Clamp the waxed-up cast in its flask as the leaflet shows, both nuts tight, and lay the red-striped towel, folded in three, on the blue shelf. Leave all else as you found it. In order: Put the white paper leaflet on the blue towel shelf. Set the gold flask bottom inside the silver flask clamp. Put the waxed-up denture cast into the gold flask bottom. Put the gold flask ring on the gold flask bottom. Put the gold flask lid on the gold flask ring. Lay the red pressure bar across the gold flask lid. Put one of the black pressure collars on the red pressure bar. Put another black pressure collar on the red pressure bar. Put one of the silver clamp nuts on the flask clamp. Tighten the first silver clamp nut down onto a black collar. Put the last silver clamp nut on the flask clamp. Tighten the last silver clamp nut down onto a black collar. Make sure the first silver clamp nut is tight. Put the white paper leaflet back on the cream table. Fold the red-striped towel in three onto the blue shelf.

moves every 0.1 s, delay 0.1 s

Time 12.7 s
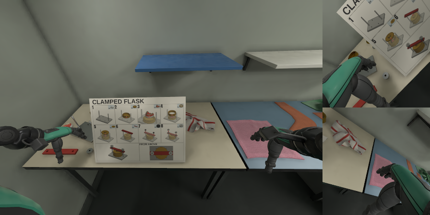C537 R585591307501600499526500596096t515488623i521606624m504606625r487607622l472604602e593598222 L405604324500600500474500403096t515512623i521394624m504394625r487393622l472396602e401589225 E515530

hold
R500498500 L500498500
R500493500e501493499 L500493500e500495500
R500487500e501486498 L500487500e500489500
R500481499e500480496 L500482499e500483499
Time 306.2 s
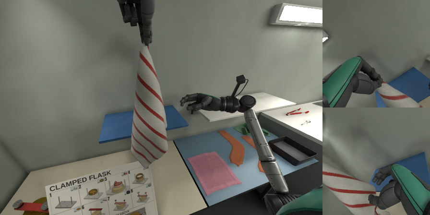C528 R529553357409517463463500593033t515523624i523570625m506571625r490540566l479539560e587595282 L493495344502592539516538409000t514460625i523456623m506451626r490457556l478458551e426498272 E483528

L497500500500525500500
L499500500500525500500e480517500
L499499501500524500500
L499499501500524500500
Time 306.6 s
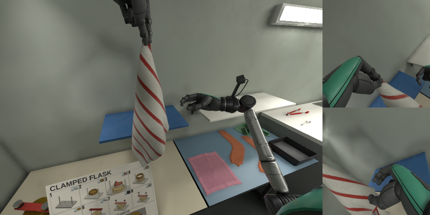C528 R529553357409517463463500593033t515523624i523570625m506571625r490540566l479539560e587595282 L493495344516592535482538409000t514460625i523457623m506450626r490457556l478458551e417506272 E483528

L498500501500525500500
L498500501500525500500
L498500501500525499500
L499500501500525499500
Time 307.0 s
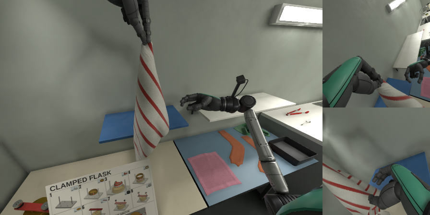C528 R529554357409517463463500593033t515523624i523570625m506571625r490540566l479539560e587595282 L492495344527592527451538421000t513460625i522457623m506450627r490457556l478458551e414513274 E483528

L500500501500525500500
L500499501500525500500
L500499501500525500500
L499500501500525500500
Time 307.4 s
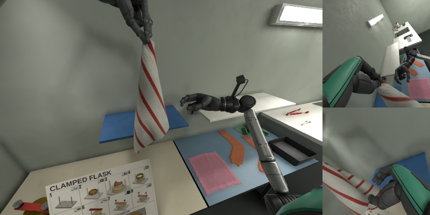C528 R529554356409517463463500593033t515523624i523570625m506571625r490540566l479539560e587595282 L492495344536592515427538444000t513458624i522457623m506450627r490457556l478458551e418518278 E483528

L499500502501525500500
L500500502501524500500
L501499501500522501500
L501500501500519501500
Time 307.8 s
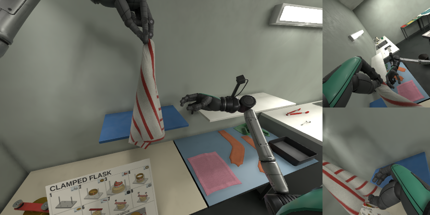C528 R529554356409517463463500593033t515523624i523570625m506571625r490540566l479539560e587595282 L492495345539592502412538473000t513458624i522457623m506449627r490457556l478458551e428516282 E483528

L500500500500512500500e521482497
hold
hold
hold
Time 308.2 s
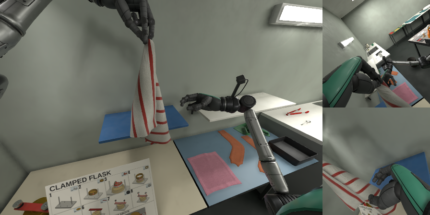C528 R529554357409517463463500593033t515523624i523570625m506571625r490540566l479539560e587595282 L492495344539592496409538486000t513457624i522457623m507449627r490457556l478458551e437510281 E483528

hold
hold
hold
L500500501
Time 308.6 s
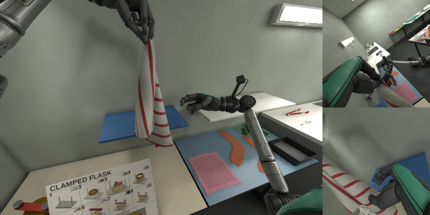C528 R529553356409517463463500593033t515523624i523570625m506571625r490540566l479539560e587595282 L492495344539592497409538486000t513457624i522457623m507449627r490457556l478458551e437510281 E483528

hold
hold
hold
hold
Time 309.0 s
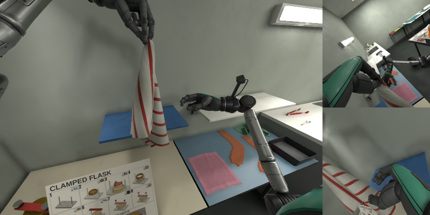C528 R529553357409517463463500593033t515523624i523570625m506571625r490540566l479539560e587595282 L492495345539592497409538486000t513457624i522457623m507449627r490457556l478458551e438509281 E483528

hold
hold
hold
hold
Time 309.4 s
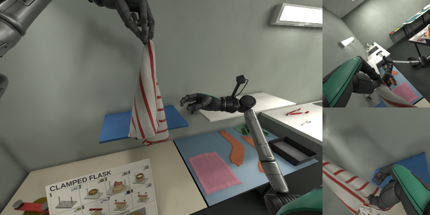C528 R529554356409517463463500593033t515523624i523570625m506571625r490540566l479539560e587595282 L492495345539592497409538486000t513457624i522457623m507449627r490457556l478458551e437509281 E483528

hold
hold
hold
hold
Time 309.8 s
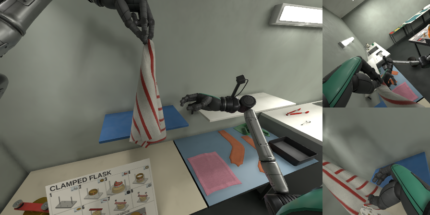C528 R529553357409517463463500593033t515523624i523570625m506571625r490540566l479539560e587595282 L492495345539592497409538486000t513457624i522457623m507449627r490457556l478458551e438509281 E483528

hold
hold
hold
hold
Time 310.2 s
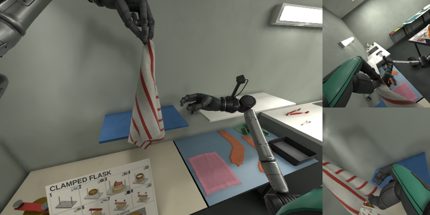C528 R529553357409517463463500593033t515523624i523570625m506571625r490540566l479539560e587595282 L492495345539592497409538486000t513457624i522457623m507449627r490457556l478458551e437509281 E483528

hold
hold
hold
hold
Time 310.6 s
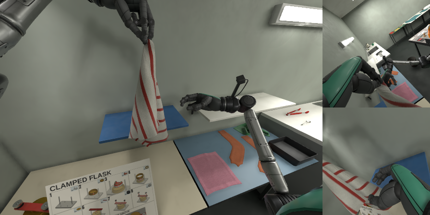C528 R529554356409517463463500593033t515523624i523570625m506571625r490540566l479539560e587595282 L492495345539592497409538486000t513457624i522457623m507449627r490457556l478458551e437509281 E483528

hold
hold
hold
hold
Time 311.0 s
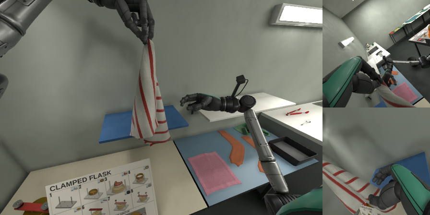C528 R529553357409517463463500593033t515523624i523570625m506571625r490540566l479539560e587595282 L492495345539592497409538486000t513457624i522457623m507449627r490457556l478458551e438509281 E483528

hold
hold
hold
hold
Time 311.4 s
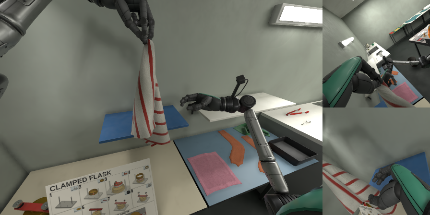C528 R529553357409517463463500593033t515523624i523570625m506571625r490540566l479539560e587595282 L492495345539592497409538486000t513457624i522457623m507449627r490457556l478458551e437509281 E483528

hold
hold
hold
hold
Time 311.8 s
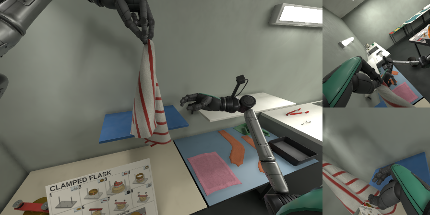C528 R529553357409517463463500593033t515523624i523570625m506571625r490540566l479539560e587595282 L492495345539592497409538486000t513457624i522457623m507449627r490457556l478458551e438509281 E483528

hold
hold
hold
hold
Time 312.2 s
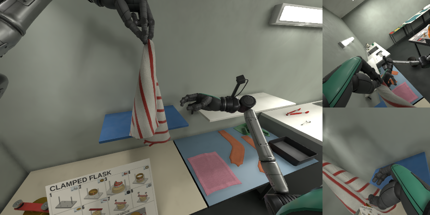C528 R529553357409517463463500593033t515523624i523570625m506571625r490540566l479539560e587595282 L492495345539592497409538486000t513457624i522457623m507449627r490457556l478458551e438509281 E483528

hold
hold
hold
hold
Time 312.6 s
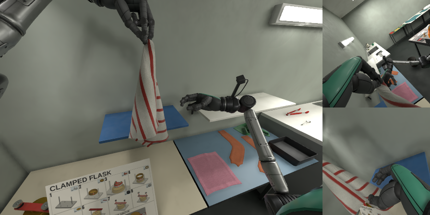C528 R529553357409517463463500593033t515523624i523570625m506571625r490540566l479539560e587595282 L492495345539592497409538486000t513457624i522457623m507449627r490457556l478458551e438509281 E483528

hold
hold
hold
hold
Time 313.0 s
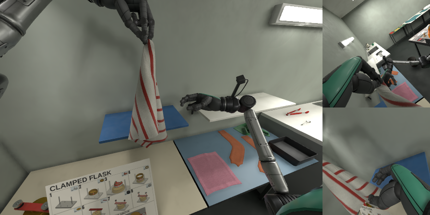C528 R529553357409517463463500593033t515523624i523570625m506571625r490540566l479539560e587595282 L492495345539592497409538486000t513457624i522457623m507449627r490457556l478458551e438509281 E483528

hold
hold
hold
hold
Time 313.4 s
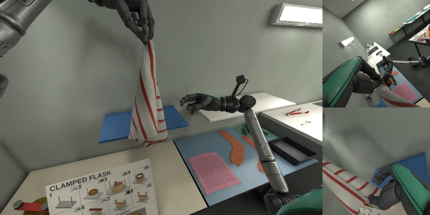C528 R529553357409517463463500593033t515523624i523570625m506571625r490540566l479539560e587595282 L492495345539592497409538486000t513457624i522457623m507449627r490457556l478458551e438509281 E483528

hold
hold
hold
hold
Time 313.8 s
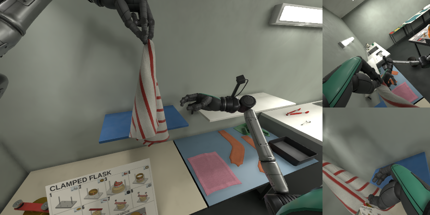C528 R529553357409517463463500593033t515523624i523570625m506571625r490540566l479539560e587595282 L492495345539592497409538486000t513457624i522457623m507449627r490457556l478458551e438509281 E483528

hold
hold
hold
hold
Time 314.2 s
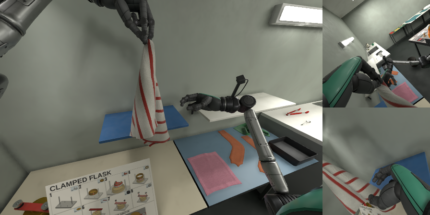C528 R529553357409517463463500593033t515523624i523570625m506571625r490540566l479539560e587595282 L492495345539592497409538486000t513457624i522457623m507449627r490457556l478458551e438509281 E483528

hold
hold
hold
R497505494491499504500t500498500i500502500m500502500
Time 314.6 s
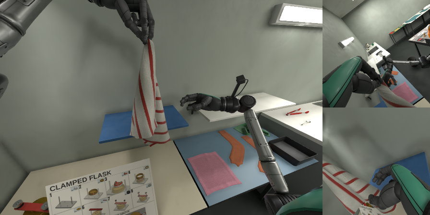C528 R529553357409517463463500593033t515523624i523570625m506571625r490540566l479539560e587595282 L492495345539592497409538486000t513457624i522457623m507449627r490457556l478458551e438509281 E483528

R494511488482497509500t500497500i500503500
R491516483474495514500m500502500
R489519480470494516500
R488520478468493516500
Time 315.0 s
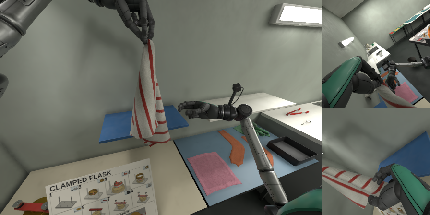C528 R526557352409497458458516590037t515521624i523573625m506573625r490540566l479539560e585598277 L492495345539592497409538486000t513457624i522457623m507449627r490457556l478458551e437509281 E483528

R487520478468493516500
R487520478468493516500
R487520477469493516500
R484519476469494516500
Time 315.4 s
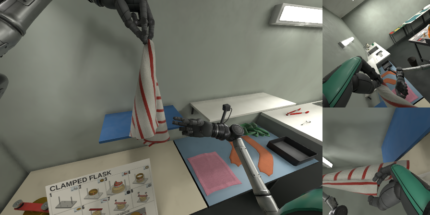C528 R521565342420452463441545567038t515520624i523573625m506573625r490540566l479539560e580606264 L492495345539592497409538486000t513457624i522457623m507449627r490457556l478458551e438509281 E483528

R480518475471494515500
R474514479479496511500
R470510485489497506500e496502482
R469506492496499502500e500500495
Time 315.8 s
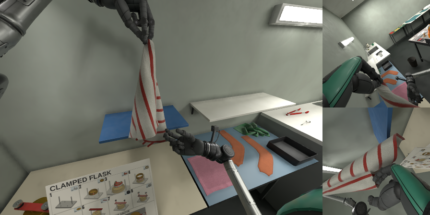C528 R512570333434427481428553545038t515520624i523573625m506573625r490540566l479539560e573610249 L492495345539592497409538486000t513457624i522457623m507449627r490457556l478458551e438509281 E483528

R472504498
R479501508500500500500
R486499515
R491499517
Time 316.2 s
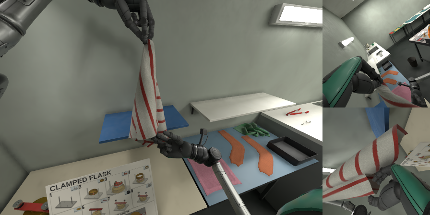C528 R501572334436426481427553543038t515520624i523573625m506573625r490540566l479539560e571610249 L492495345539592497409538486000t513457624i522457623m507449627r490457556l478458551e438509281 E483528

R494499515
R496499509
hold
hold
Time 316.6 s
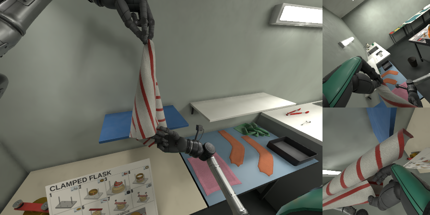C529 R499571339435426481427553543038t515520624i523573625m506573625r490540566l479539560e569610255 L492495345539592497409538486000t513457624i522457623m507449627r490457556l478458551e438509281 E483528

hold
hold
hold
hold
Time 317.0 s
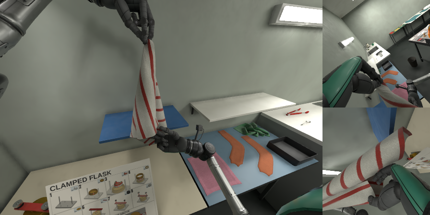C528 R499571339435426481427553543038t515520624i523573625m506573625r490540566l479539560e569610256 L492495345539592497409538486000t513457624i522457623m507449627r490457556l478458551e438509281 E483528

hold
hold
hold
hold
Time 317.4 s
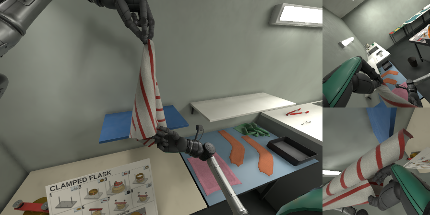C528 R499571339435426482427553543038t515520624i523573625m506573625r490540566l479539560e569610256 L492495345539592497409538486000t513457624i522457623m507449627r490457556l478458551e438509281 E483528

hold
hold
hold
hold
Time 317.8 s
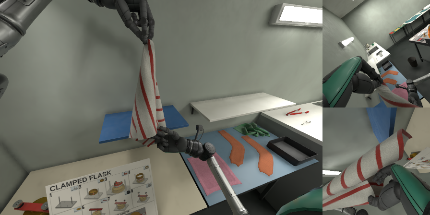C528 R499571339435426482427553543038t515520624i523573625m506573625r490540566l479539560e569610256 L492495345539592497409538486000t513457624i522457623m507449627r490457556l478458551e438509281 E483528

hold
hold
hold
hold
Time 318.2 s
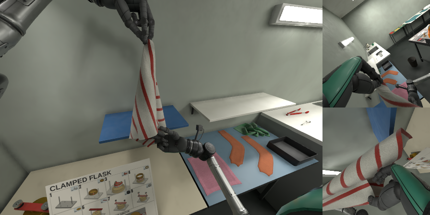C528 R499571339435426482427553543038t515520624i523573625m506573625r490540566l479539560e569610256 L492495345539592497409538486000t513457624i522457623m507449627r490457556l478458551e438509281 E483528

hold
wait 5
R502494505t500502500i500498500m500498500
R504488509t500506499r500500499
R505486511t500502500r500501500
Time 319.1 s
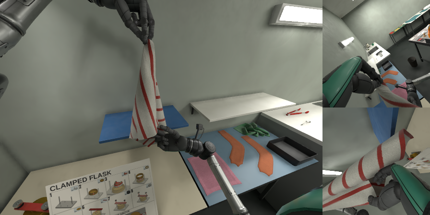C528 R500570341435426481427553543036t515521624i523572625m506572625r490540566l479539560e569610256 L492495345539592497409538486000t513457624i522457623m507449627r490457556l478458551e438509281 E483528

R504488511t500505500i500498500m500499500
R503492507t500498500i501500500r500500501
hold
hold
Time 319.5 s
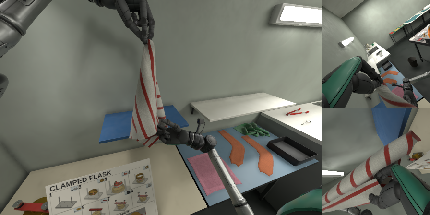C529 R501566344435426481427553543032t515524624i524571625m506571625r490540566l479539560e570609261 L492495345539592497409538486000t513457624i522457623m507449627r490457556l478458551e437509281 E483528

Rm500501500
hold
hold
hold
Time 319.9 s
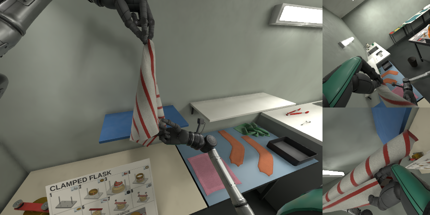C528 R501566344435426482427553543034t515522624i524571625m506572625r490540567l479539560e570609261 L492495345539592497409538486000t513457624i522457623m507449627r490457556l478458551e438509281 E483528

hold
hold
hold
hold
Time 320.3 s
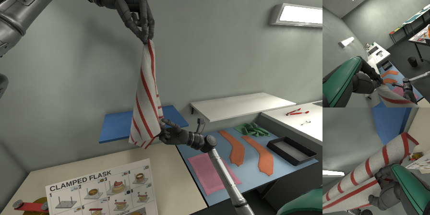C528 R501566344435426482427553543035t515522624i524571625m506572625r490540567l479539560e570609261 L492495345539592497409538486000t513457624i522457623m507449627r490457556l478458551e438509281 E483528

Rt500502500i499497500m500498500
Rt500504500i499495500m500496500
Rm500496500
Rt500504500i500495500m500496500
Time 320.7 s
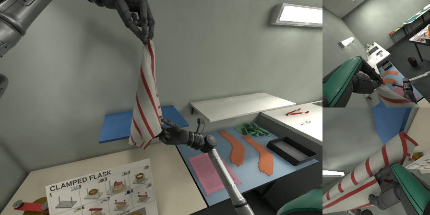C528 R501566344435426482427553543029t515525624i523568625m506569625r490540567l479539560e570609261 L492495345539592497409538486000t513457624i522457623m507449627r490457556l478458551e438509281 E483528

Rt500503500i500495500m500496500
Rt500503500i500495500m500496500
Rt500503500i500495500m500496500
Rt500503500i500495500m500496500
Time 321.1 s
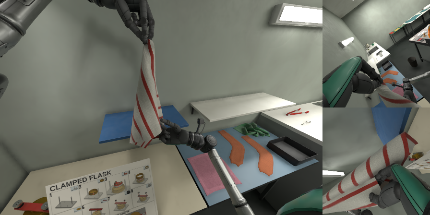C528 R501566344435426482427553543020t515528624i523562625m506564625r490540567l479539560e570609261 L492495345539592497409538486000t513457624i522457623m507449627r490457556l478458551e438509281 E483528

Rt500503500i500495500m500496500
Rt500504500i500495500m500495500
Rt500504500i500495500m500495500
Rt500504500i500495500m500495500
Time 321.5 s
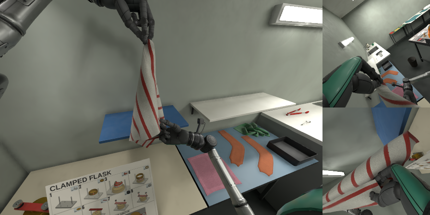C528 R501566344435426482427553543011t515532624i523556626m506559625r490540567l479539560e570609261 L492495345539592497409538486000t513457624i522457623m507449627r490457556l478458551e438509281 E483528

Rt500504500i500494500m500495500
Rt500504500i500494499m500495500
Rt500504500i500494498m500495500
Rt500504500i500496499m500495500
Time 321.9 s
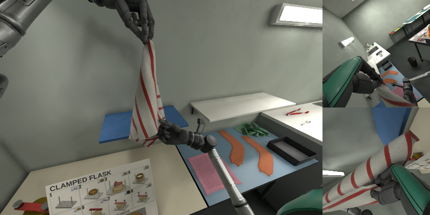C528 R501566344435426482427553543000t515536624i524550625m506553625r490540567l479539560e570609261 L492495345539592497409538486000t513457624i522457623m507449627r490457556l478458551e438509281 E483528

Rt500505500m500495500
Rt500506500m500495500
Rt500507499
Rt501511497i498494498m500494497r500500499
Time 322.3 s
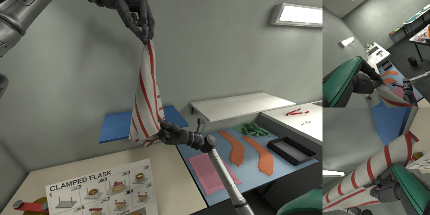C528 R501566344435426482427553543000t515537626i525549625m506550627r490540567l479539560e570609261 L492495345539592497409538486000t513457624i522457623m507449627r490457556l478458551e438509281 E483528

Rt503527489i495488495m498486492r500500497l500500498
Rt505540479i493481491m497480487l501500497
Rt506543475i493480489m496478485r500500497
Ri494480489r500500497l501501497
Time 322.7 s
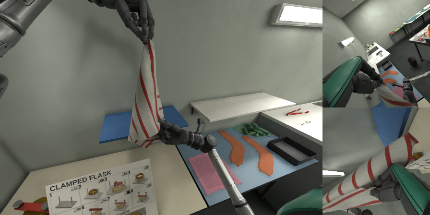C528 R501566344435426482427553543000t515538625i522548625m507550627r490540564l479539557e570609261 L492495345539592497409538486000t513457624i522457623m507449627r490457556l478458551e438509281 E483528

Rr500500497
Rr500500497l500500498
Rt505540477i492481490r500500497l500500498
Rl500500498
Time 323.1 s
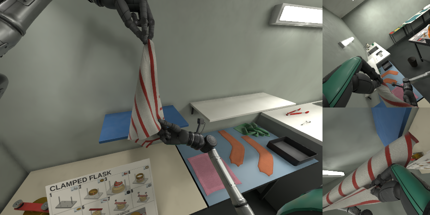C528 R501566344435426482427553543000t516541624i525548625m506549626r490540561l479540555e570609261 L492495345539592497409538486000t513457624i522457623m507449627r490457556l478458551e438509281 E483528

Rr500501497l500501498
Rl500501498
hold
Rr499501499l500501499
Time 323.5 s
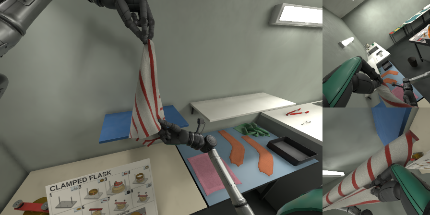C528 R501566344435426482427553543000t516541624i525548625m506549626r490541557l478541552e570609261 L492495345539592497409538486000t513457624i522457623m507449627r490457556l478458551e438509281 E483528

Rl500501499
hold
Rr500501499
hold
